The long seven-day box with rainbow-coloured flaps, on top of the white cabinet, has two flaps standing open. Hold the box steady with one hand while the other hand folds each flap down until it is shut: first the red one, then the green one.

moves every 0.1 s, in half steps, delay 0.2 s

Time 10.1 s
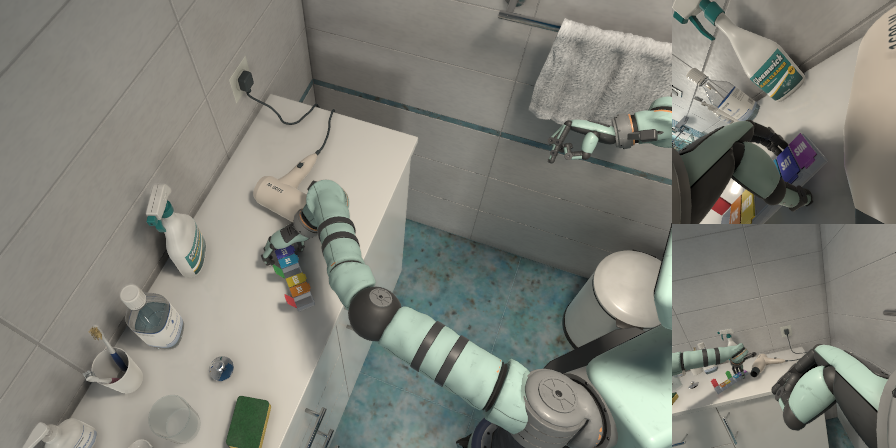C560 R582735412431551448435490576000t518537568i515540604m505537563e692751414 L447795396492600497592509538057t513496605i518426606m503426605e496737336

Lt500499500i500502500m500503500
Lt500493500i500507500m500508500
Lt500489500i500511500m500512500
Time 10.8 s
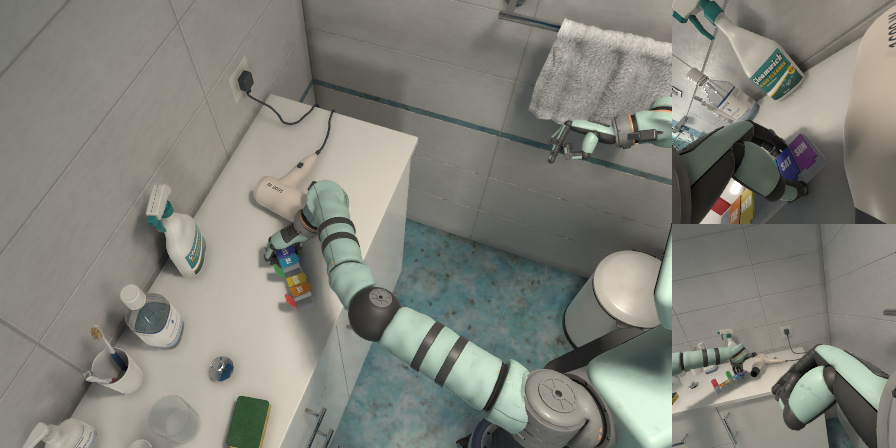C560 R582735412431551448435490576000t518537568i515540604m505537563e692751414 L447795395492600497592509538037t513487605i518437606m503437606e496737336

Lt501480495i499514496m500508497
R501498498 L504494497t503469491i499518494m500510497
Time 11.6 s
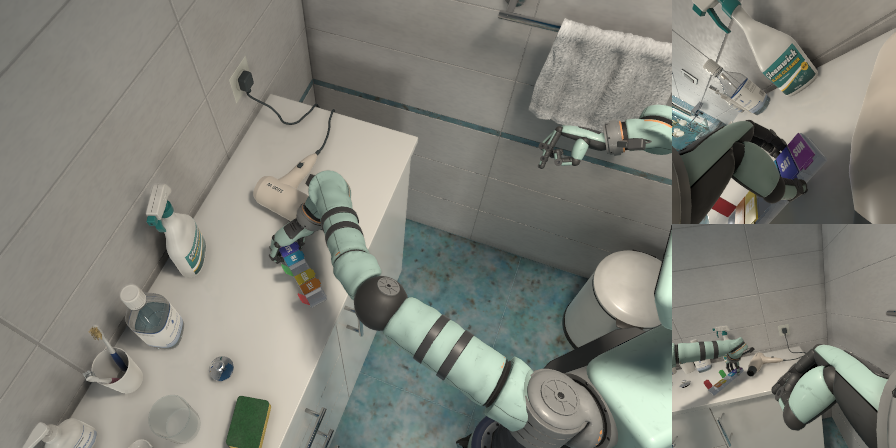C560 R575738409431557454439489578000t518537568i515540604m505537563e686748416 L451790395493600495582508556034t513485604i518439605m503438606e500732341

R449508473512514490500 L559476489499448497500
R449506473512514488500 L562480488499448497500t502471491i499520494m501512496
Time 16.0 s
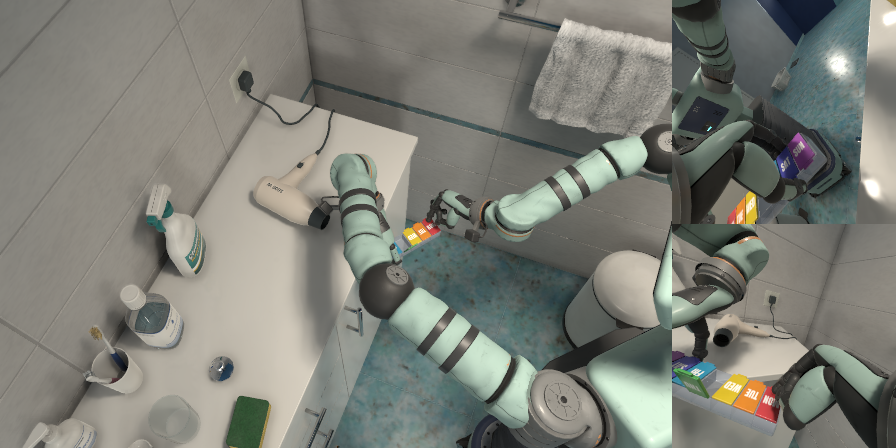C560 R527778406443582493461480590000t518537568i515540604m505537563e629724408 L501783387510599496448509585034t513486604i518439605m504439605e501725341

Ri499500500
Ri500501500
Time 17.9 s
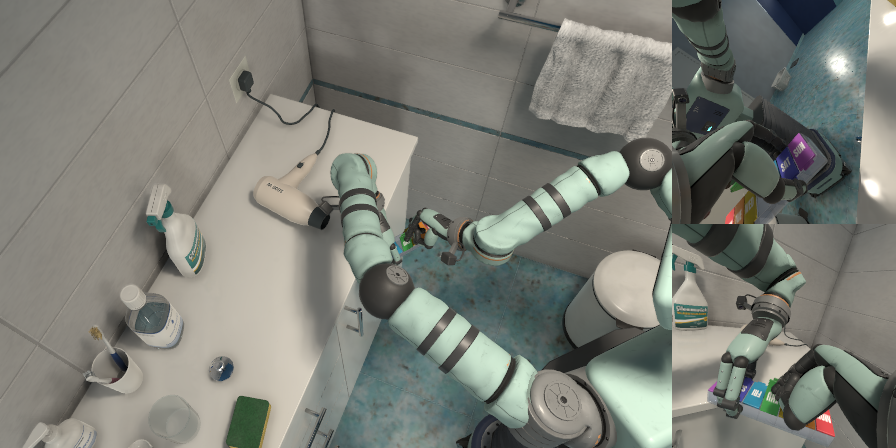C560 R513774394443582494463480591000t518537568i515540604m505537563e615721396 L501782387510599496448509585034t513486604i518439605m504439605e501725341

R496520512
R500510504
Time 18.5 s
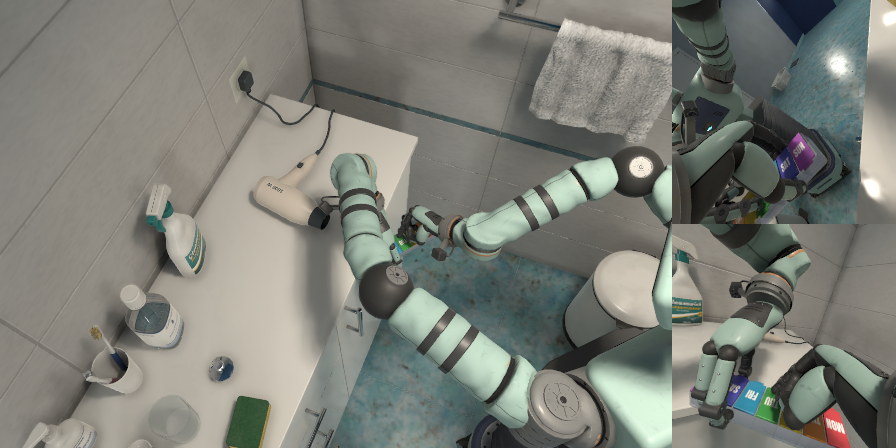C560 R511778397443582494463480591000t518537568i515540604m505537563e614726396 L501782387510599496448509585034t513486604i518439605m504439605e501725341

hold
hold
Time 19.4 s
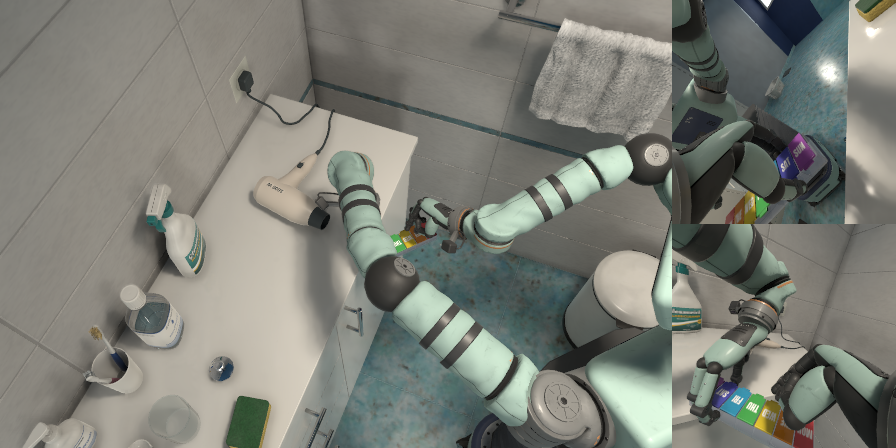C560 R517768396443582495463480591000t518537568i515540604m505537563e621715399 L495783388510599494463510592034t513486604i518439605m504439605e507724347

R571462473 L443494507502552501500
R570464472 L441494507499552502500
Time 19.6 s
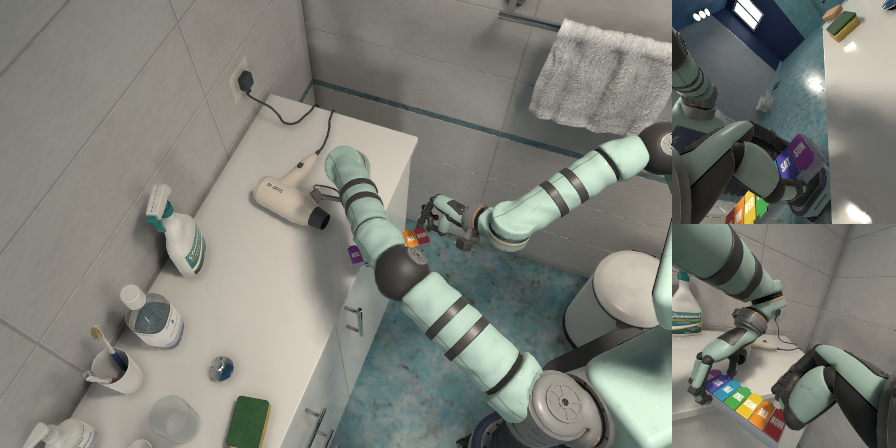C560 R522764394443582495463480591000t518537568i515540604m505537563e623712400 L491783389510599493475509596034t513486604i518439605m504439605e509724349

R555470478 L442496505499552502500
R538476486 L444498506502552501500
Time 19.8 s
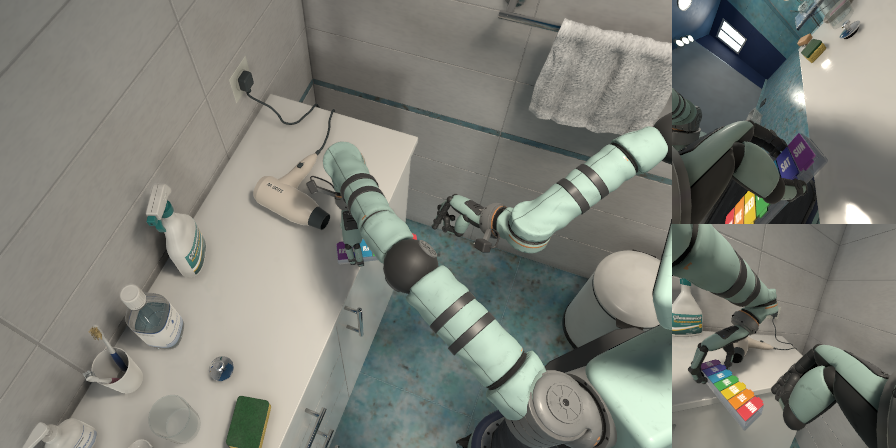C560 R532759391442582495463480591000t518537568i515540604m505537563e631705402 L482783390508599491499509600034t513486604i518439605m504439605e514728354

R522486491 L443500507502552501500
L442502505502552501500
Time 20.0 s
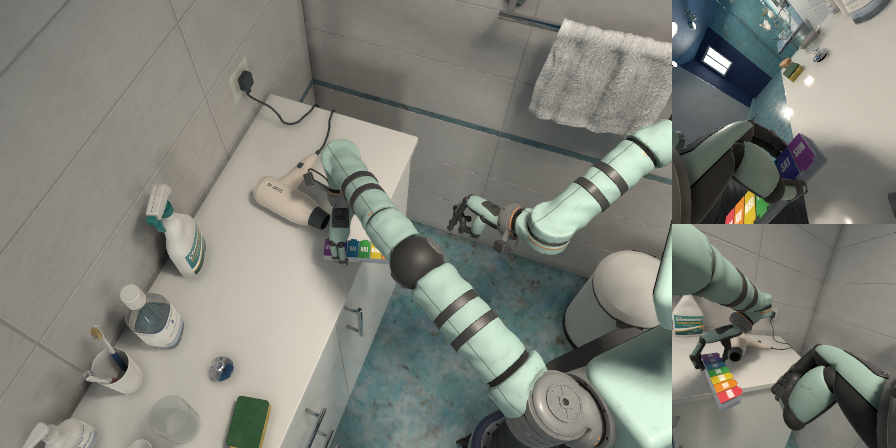C560 R537757389442582495463480591000t518537568i515540604m505537563e634702402 L476783391506599490518509598034t513486604i518439605m504439605e515730355

L442504505502552501500
L444506506502552501500
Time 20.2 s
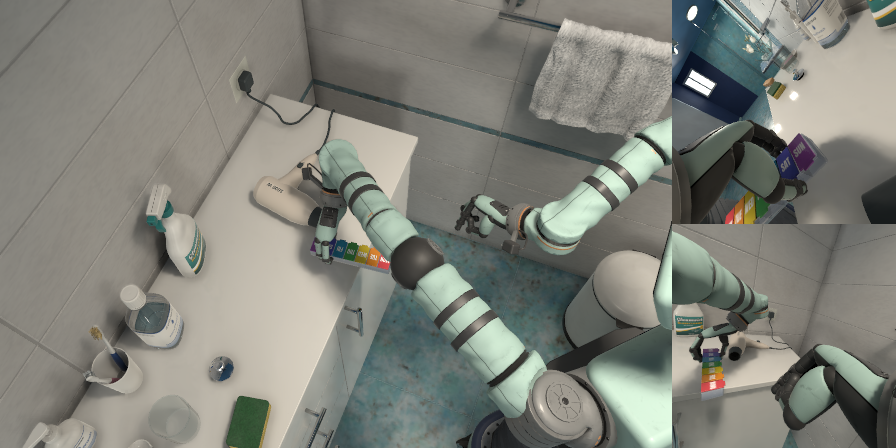C560 R539756388443582495463480591000t518537568i515540604m505537563e635702402 L469783392505599489537509593034t513486604i518439605m504439605e514731355

L445510504501552503500
L446516505502552501500e473512478
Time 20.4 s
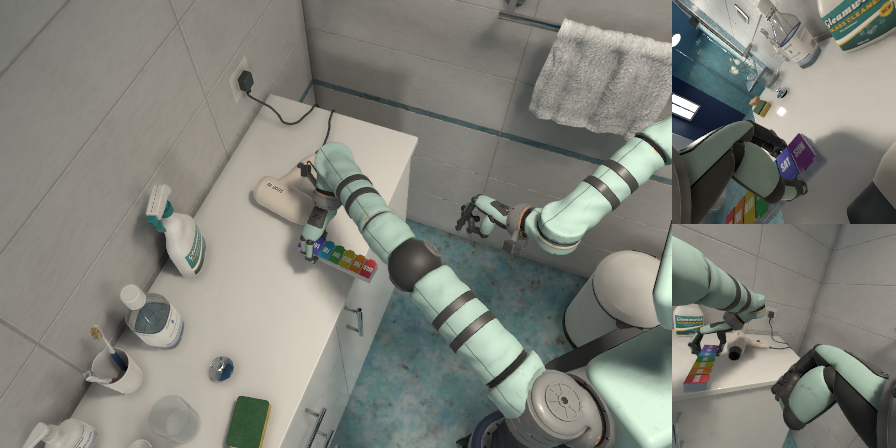C560 R539756388443582495463480591000t518537568i515540604m505537563e635702402 L462784393503599489554508584034t513486604i518439605m504439605e512731354

L454524504502550501500
L462528501502544501500
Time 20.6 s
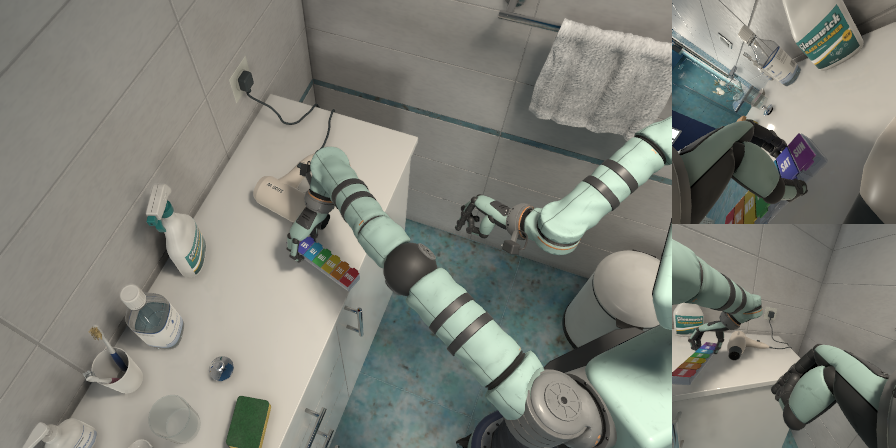C560 R539756388443582495463480591000t518537568i515540604m505537563e635702402 L457785394501599488566508575034t513486604i518439605m504439605e511731353

L475528501502538501500t503471492i499519495m500513495
L486526502502530501500
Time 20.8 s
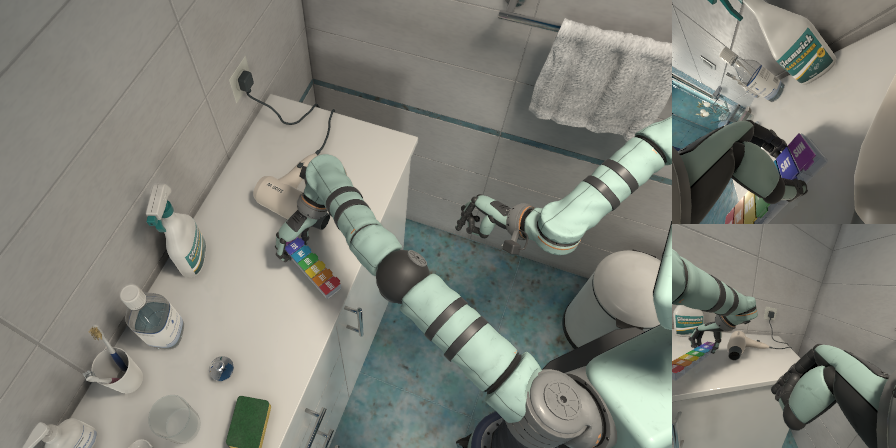C560 R539756388443582494463480591000t518537568i515540604m505537563e635702402 L451788395499599488579508561034t513486604i518439605m504439605e508731349

L494518499502520501500
L499508497503512499500
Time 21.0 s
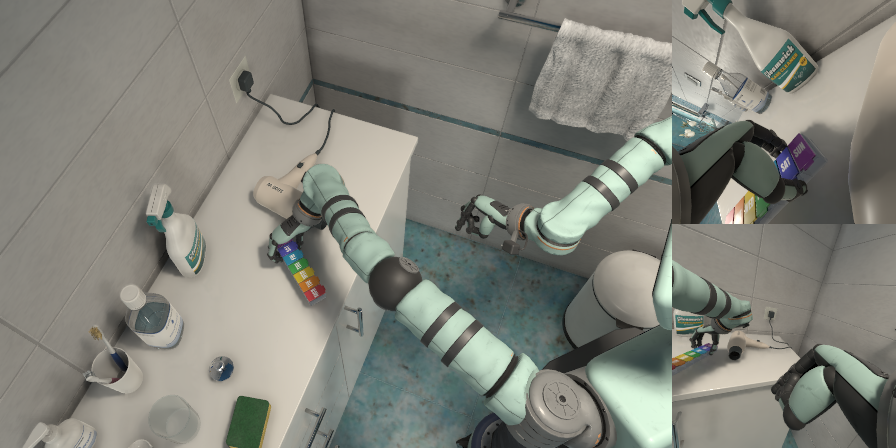C560 R538756388443582494463480591000t518537568i515540604m505537563e635702402 L447793395497599489588508546034t513486604i518439605m503439605e504732345

hold
L504496497500502500500
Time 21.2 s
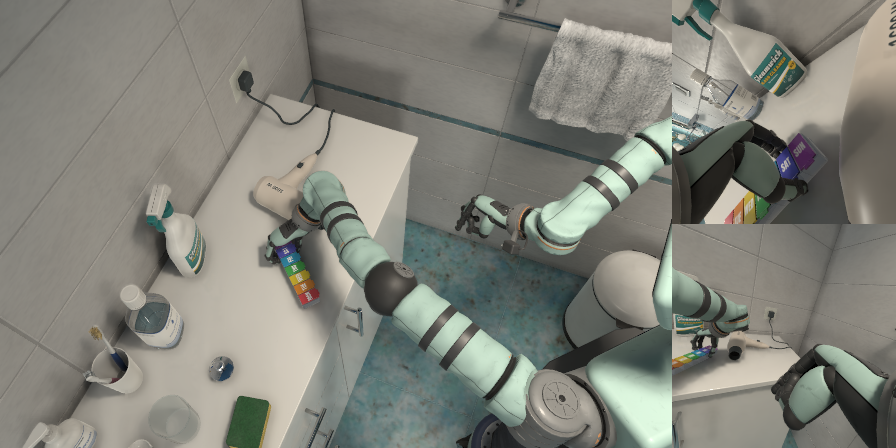C560 R539756388443582494463480591000t518537568i515540604m505537563e635702402 L447795396496599489591508541034t514486605i517439605m503439605e502732344

Lt501470491
hold
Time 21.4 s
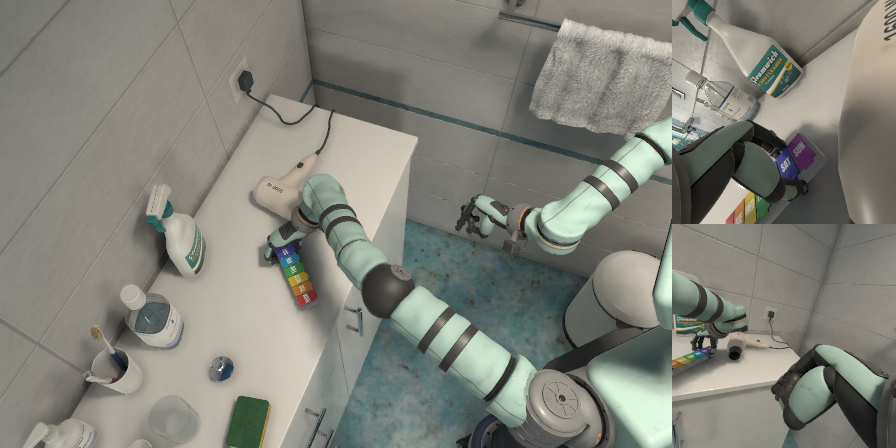C560 R539756388443582494463480591000t518537568i515540604m505537563e635702402 L446795396496599490592507540034t514486605i517439605m503439605e502732344

Lt501477494i500514496m501509496
Lt500492499i500505499m500503499
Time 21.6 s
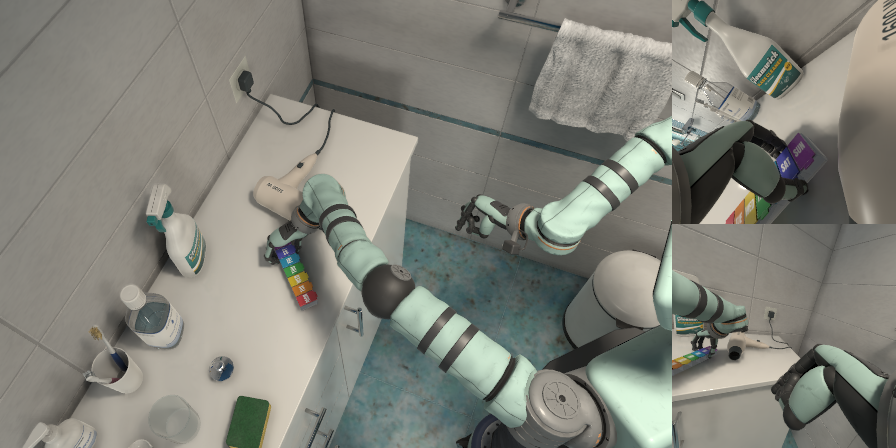C560 R539756388443582494463480591000t518537568i515540604m505537563e635702402 L446795396496599490592508539034t513486605i517439605m503439605e502732344

L504496497498500499500t500501500i500499500m500499500
Lt500501500i500499500
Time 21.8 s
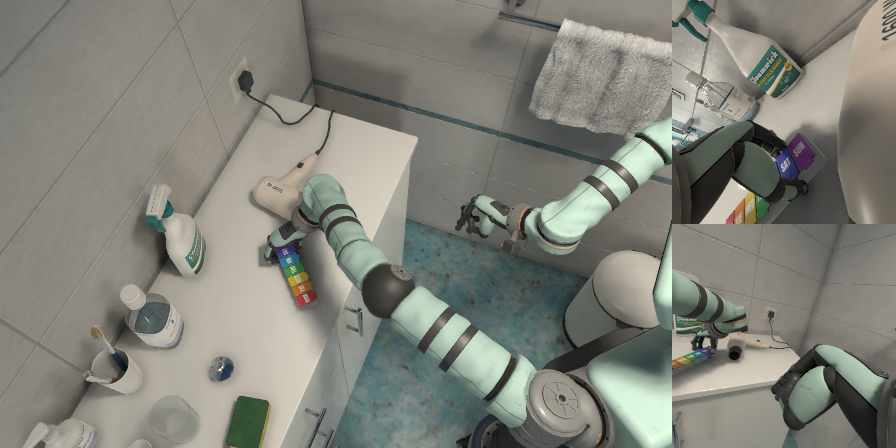C560 R539756388443582494463480591000t518537568i515540604m505537563e635702402 L446795396496599490592508539035t513487604i518439605m503439605e502732344

Lt500501500i500498500m500498500
L504496497497500501500t500502500i500498500m500498500
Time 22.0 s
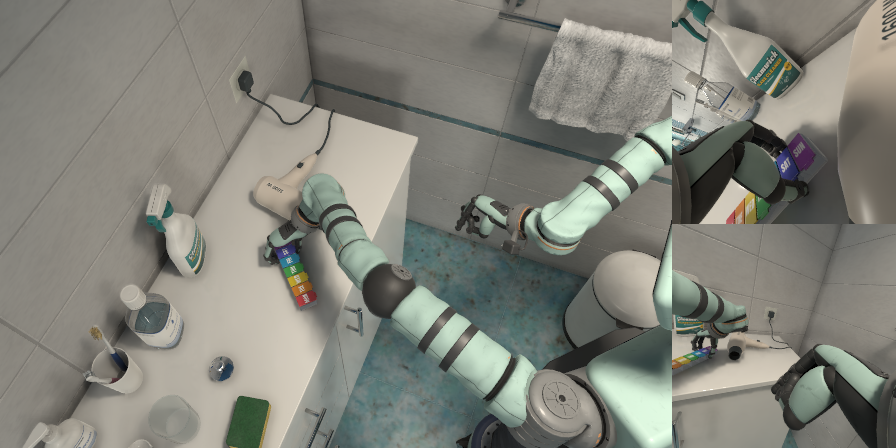C560 R539756388443582495463480591000t518537568i515540604m505537563e635702402 L446795396497599489592507539038t513488605i518438605m503438605e503732344

L504492497t500504500i500494500m500494500
L506478496502500501500t500508500i500489500m500489500
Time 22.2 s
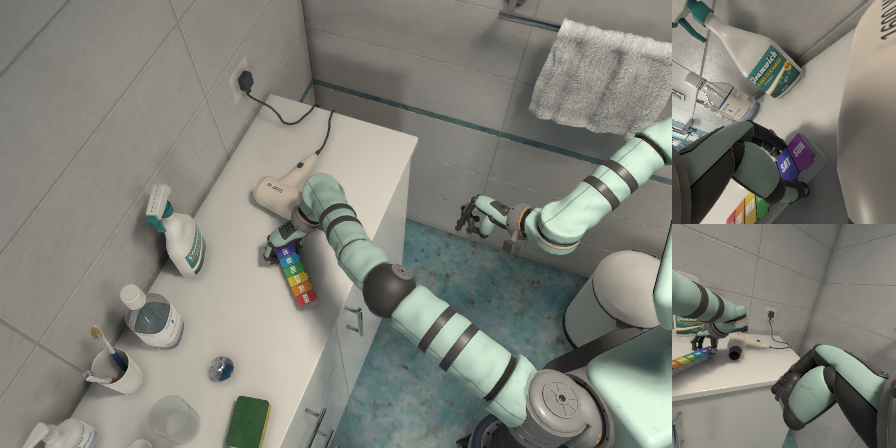C560 R539756388443582494463480591000t518537568i515540604m505537563e635702402 L446795396497599489592508539039t513489605i518437605m503437605e503732344

L511458492m500491500
L520436483502500501500t500504500
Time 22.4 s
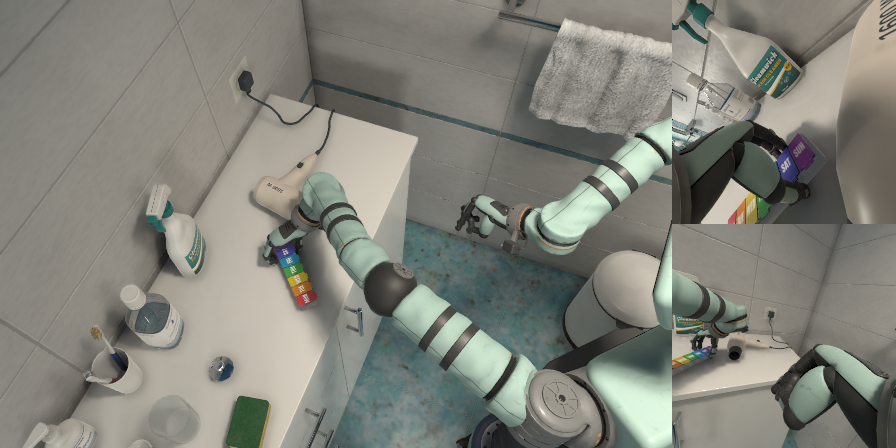C560 R539756388443582494463480591000t518537568i515540604m505537563e635702402 L447795396496599488592508539045t513491605i518434606m503433605e503732345

L529422472
L538420463t499500500
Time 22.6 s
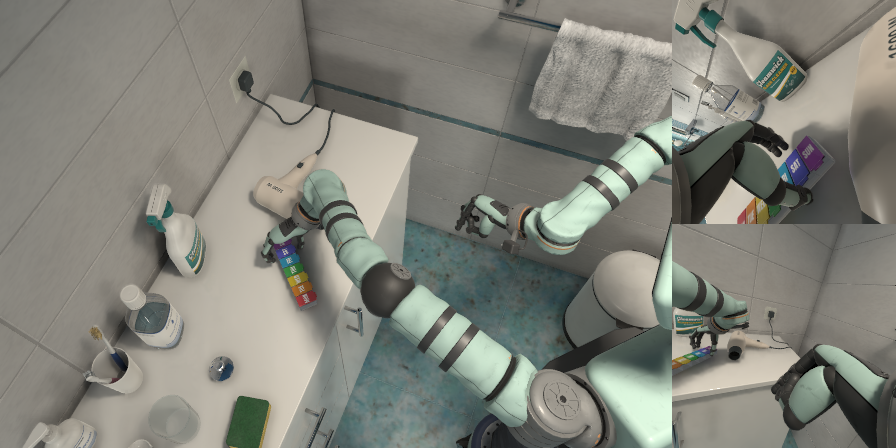C560 R538756388443582494463480591000t518537568i515540604m505537563e635702402 L448787394496599489592508539057t513496605i518426606m503427605e501725341

L545422460
L537436465
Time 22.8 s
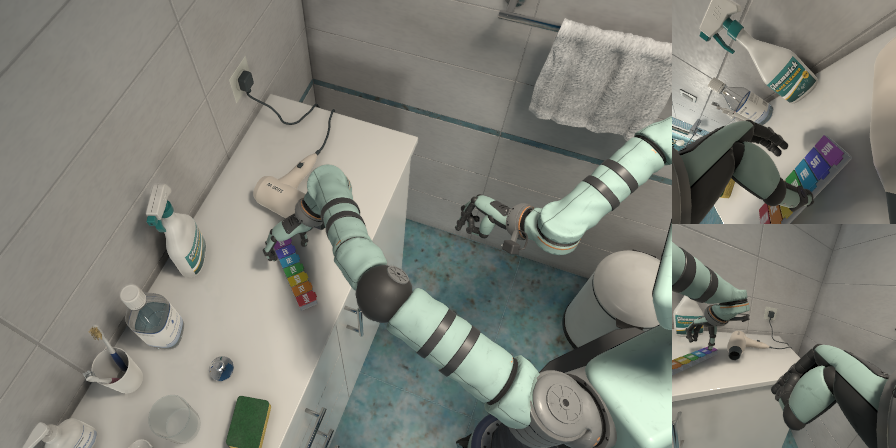C560 R539756388443582494463480591000t518537568i515540604m505537563e635702402 L452779391495599490592508539058t513496605i518426606m503426605e500716335

L526452475t500499500
L515472487
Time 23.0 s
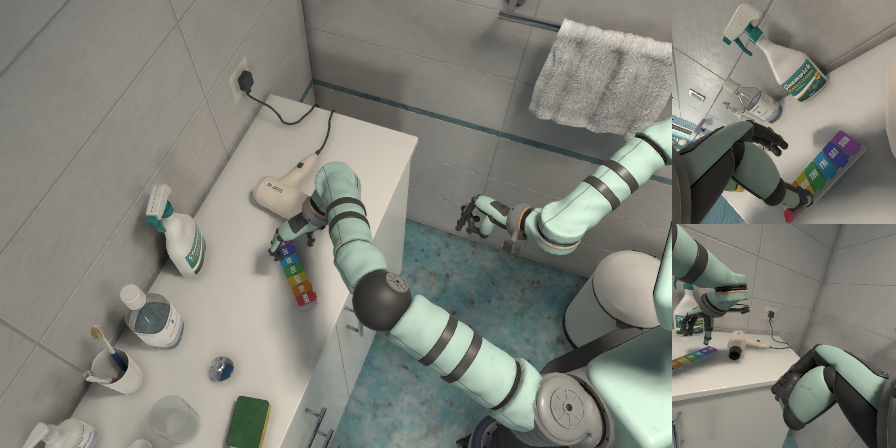C560 R539756388443582494463480591000t518537568i515540604m505537563e635702402 L455773387495599490592508539058t513496605i518426606m503426605e499712332

hold
hold
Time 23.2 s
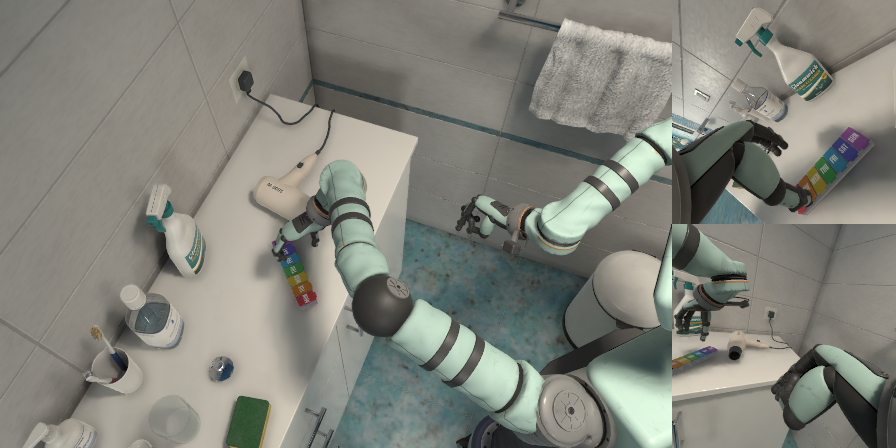C560 R539756388443582494463480591000t518537568i515540604m505537563e635702402 L458769385496599490592508539057t513496605i518426606m503426605e499708328

hold
hold
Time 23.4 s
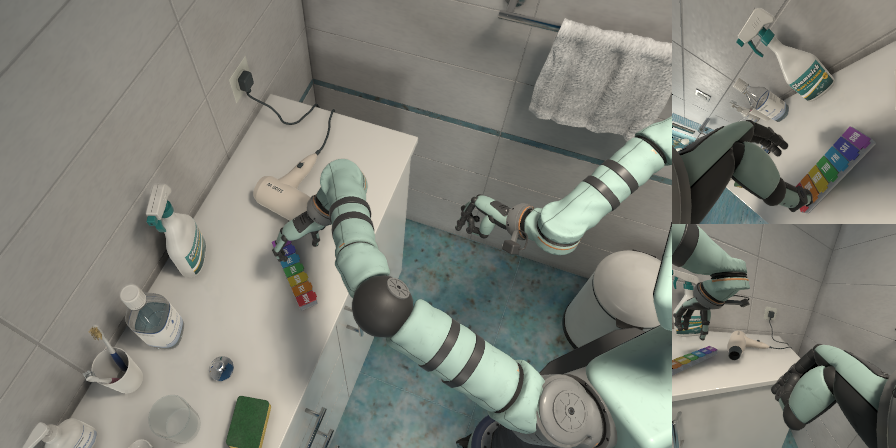C560 R539756388443582494463480591000t518537568i515540604m505537563e635702402 L458769385496599489592508539057t513496605i518426606m503426605e499708328

hold
L503494499
hold
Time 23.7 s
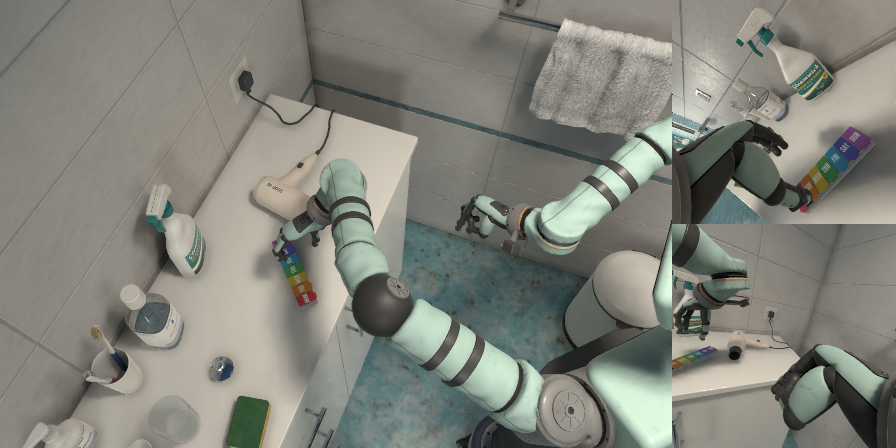C560 R539756388443582494463480591000t518537568i515540604m505537563e635702402 L458769385496599489592508539057t513496605i518426606m503426605e499708328

hold
L503496499
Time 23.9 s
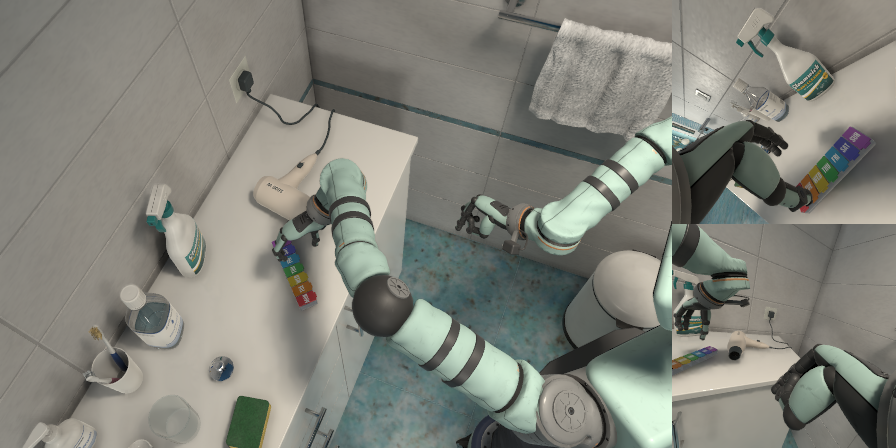C560 R539756388443582495463480591000t518537568i515540604m505537563e635702402 L457769385496599489592508539057t513496605i518426606m503426605e499708328

hold
hold
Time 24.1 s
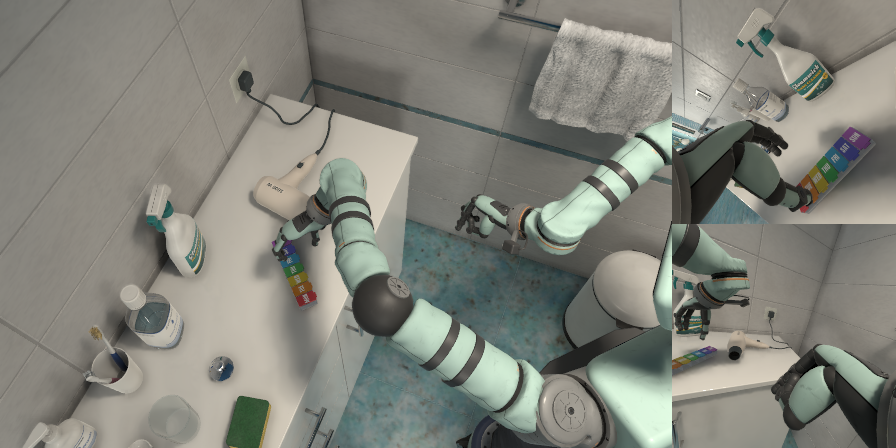C560 R539756388443582494463480591000t518537568i515540604m505537563e635702402 L457769385496599489592508539057t513496605i518426606m503426605e499708328

hold
hold
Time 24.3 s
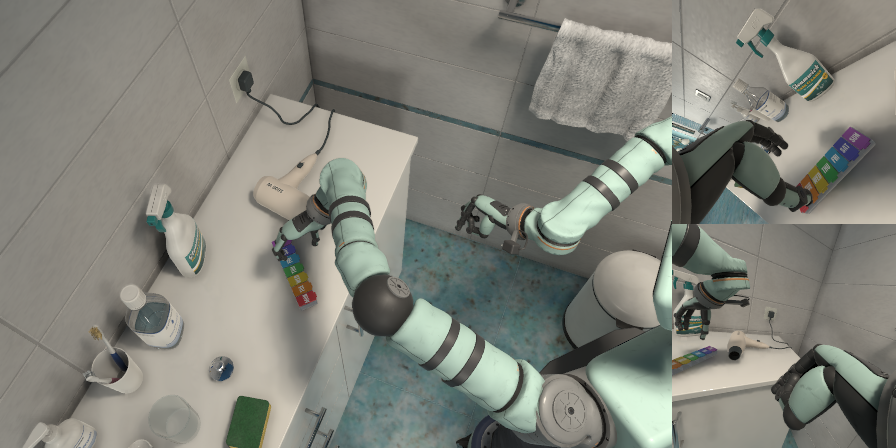C560 R539756388443582495463480591000t518537568i515540604m505537563e635702402 L457769385496599489592508539057t513496605i518426606m503426605e499708328

hold
hold
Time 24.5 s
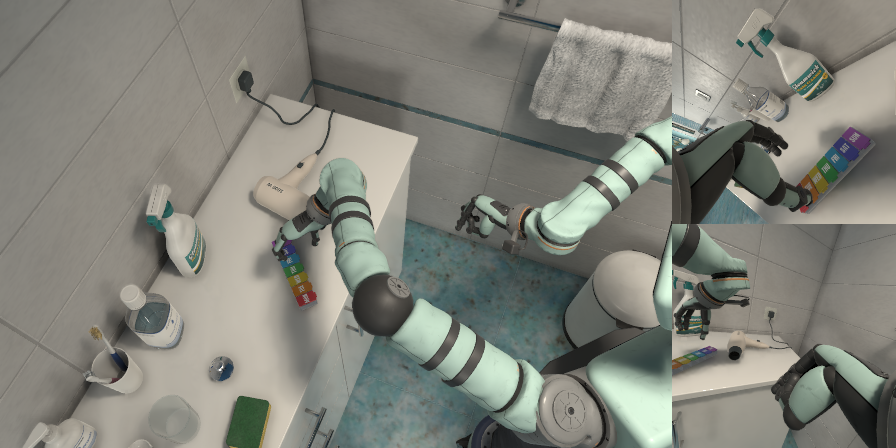C560 R539756388443582495463480591000t518537568i515540604m505537563e635702402 L457769385496599489592508539057t513496605i518426606m503426605e499708328

done
